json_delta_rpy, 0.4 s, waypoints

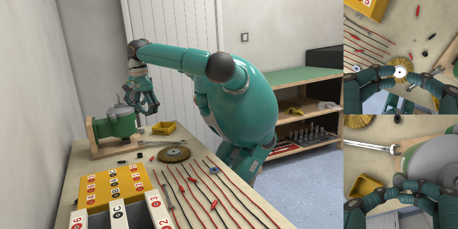R 486 -1 985, 13 -1 -99, 98 -13 13, 1, tips 0 -10 129, 12 11 131, -12 4 128. L 488 277 1018, 0 0 -100, 42 -91 0, 17, tips 0 18 130, 12 -17 131, -12 -16 131. Base. Camera 631 1170 1282, -25 -92 -29, -95 29 -12

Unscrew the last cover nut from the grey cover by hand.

{"right": {"position": {"x": 5.1, "y": 1.7, "z": -0.8}, "rotation": {"roll": -5.5, "pitch": 3.5, "yaw": 53.7}, "thumb": {"thumb_x": 0.0, "thumb_y": 7.7, "thumb_z": -4.5}, "index": {"index_x": 0.0, "index_y": -10.2, "index_z": -5.0}, "middle": {"middle_x": 0.0, "middle_y": -2.6, "middle_z": -1.3}}, "left": {"position": {"x": 0.3, "y": 0.2, "z": 0.5}, "grip": 0.13, "thumb": {"thumb_x": 0.0, "thumb_y": -0.1, "thumb_z": 0.0}, "index": {"index_x": 0.0, "index_y": -0.6, "index_z": -0.1}, "middle": {"middle_x": 0.0, "middle_y": -0.3, "middle_z": 0.1}}}
